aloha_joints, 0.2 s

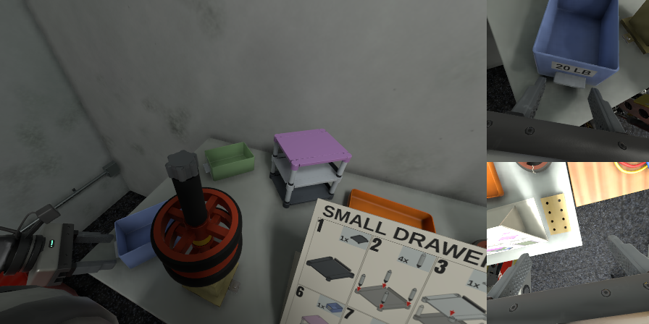R joints 26 113 -14 99 113 -100 3, 300 -501 319, 0 0 -100, 0 -100 0, 110. L joints 59 124 -121 120 -2 25 -132, 186 413 33, 58 -41 -71, -57 -82 1, 62. Torso joints 364. Base. Head 24 40. Camera 118 35 487, 70 31 -64, 41 -91 0
[1.030, 2.160, -2.111, 2.093, -0.028, 0.431, -2.310, 0.56, 0.460, 1.978, -0.236, 1.728, 1.977, -1.751, 0.053, 1.00, 0.364, 0.000, 0.000, 0.000, 0.418, 0.698]

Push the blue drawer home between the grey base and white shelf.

[1.069, 2.114, -2.147, 2.094, -0.018, 0.375, -2.319, 0.56, 0.460, 1.978, -0.237, 1.729, 1.977, -1.751, 0.053, 1.00, 0.364, 0.000, 0.000, 0.000, 0.419, 0.698]
